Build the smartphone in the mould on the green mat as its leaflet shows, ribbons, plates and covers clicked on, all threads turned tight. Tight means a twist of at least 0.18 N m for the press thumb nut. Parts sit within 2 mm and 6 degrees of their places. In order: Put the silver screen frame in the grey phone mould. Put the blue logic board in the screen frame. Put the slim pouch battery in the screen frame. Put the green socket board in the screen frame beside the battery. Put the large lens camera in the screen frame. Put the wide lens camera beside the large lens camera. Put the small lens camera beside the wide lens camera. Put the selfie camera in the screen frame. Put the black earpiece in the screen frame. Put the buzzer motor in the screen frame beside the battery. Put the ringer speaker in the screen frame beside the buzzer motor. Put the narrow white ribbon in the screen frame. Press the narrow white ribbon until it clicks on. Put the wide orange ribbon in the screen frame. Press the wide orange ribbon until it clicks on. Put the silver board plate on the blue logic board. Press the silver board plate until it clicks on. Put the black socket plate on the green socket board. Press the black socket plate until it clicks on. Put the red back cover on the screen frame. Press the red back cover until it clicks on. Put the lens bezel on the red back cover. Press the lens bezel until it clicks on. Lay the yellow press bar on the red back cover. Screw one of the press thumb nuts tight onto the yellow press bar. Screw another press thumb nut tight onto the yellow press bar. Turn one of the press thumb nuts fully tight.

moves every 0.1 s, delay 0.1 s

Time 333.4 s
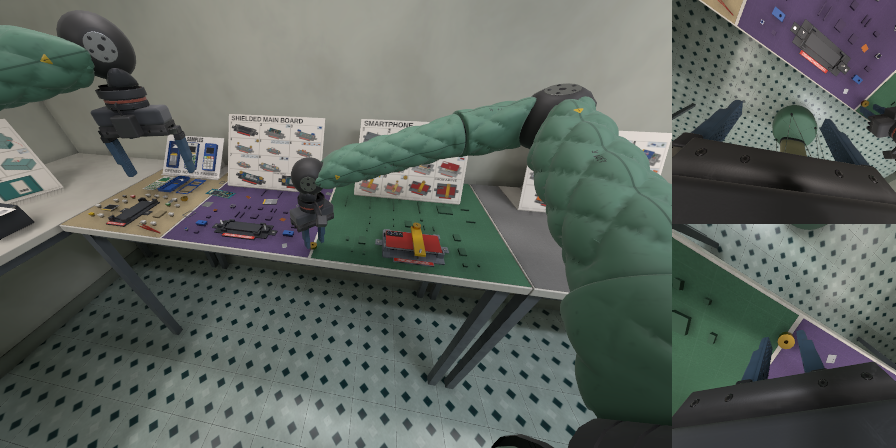C538 R486615376500600500419500441036e608525367 L406554368500600500598500518110e322526277

R499500503500486500500
R498501503501486500500
R499503502501488501500
R499504501500492501500
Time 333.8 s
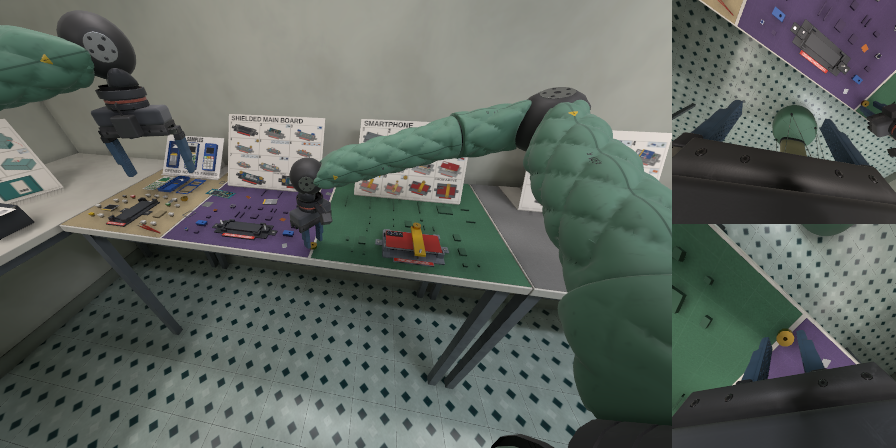C538 R485615377500600500431500427036e607526368 L406554368500600500598500518110e322526277

R500506500500496500500
R500508499
R501507499e495505503
R501505499500500500496e496505503
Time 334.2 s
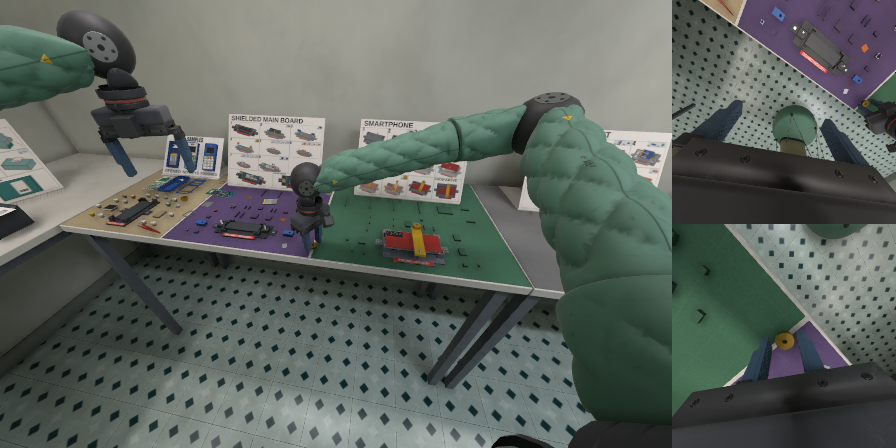C538 R485619377500600500435500424036e606529369 L406554368500600500598500518110e322526277

Re497504502
hold
R501498500500500500496
hold
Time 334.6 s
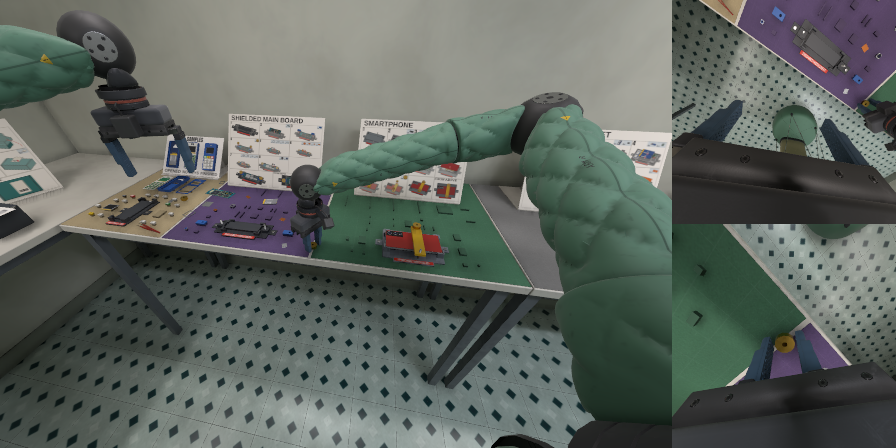C538 R485620377500600500435500424028e606528369 L406554368500600500598500518110e322526277

R501499499500500500496
hold
R501499499500500500496
hold
R501499499500500500496
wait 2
R501495499
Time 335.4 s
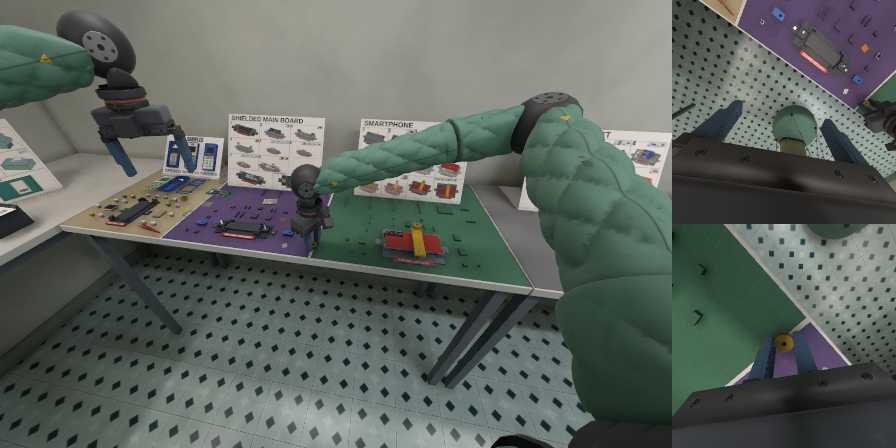C538 R485620377500600500435500424025e606528369 L406554368500600500598500518110e322526277

R502490499
R502482499500499501500
R504476498500497501500
R510473498500490500500
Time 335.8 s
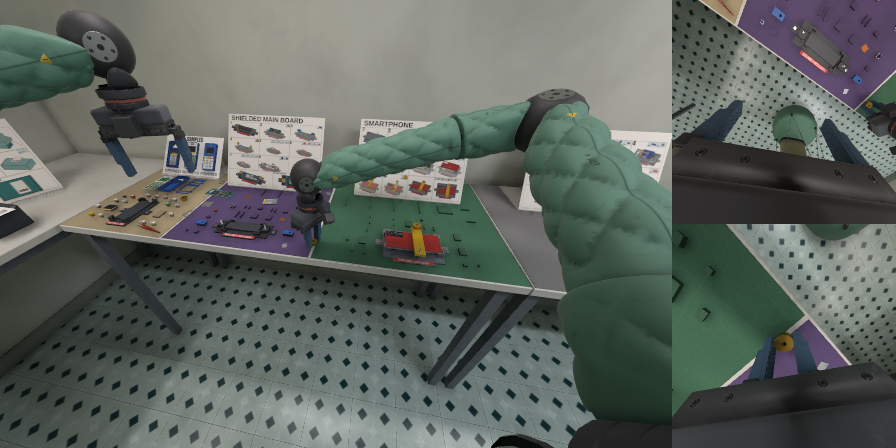C538 R486613377500600500437500422025e608526367 L406554368500600500598500518110e322526277

R518474497500482500500e515492492
R527481495500472500500e525496489
R535486494500463500500e532503487
R542493493500456500500e538510484
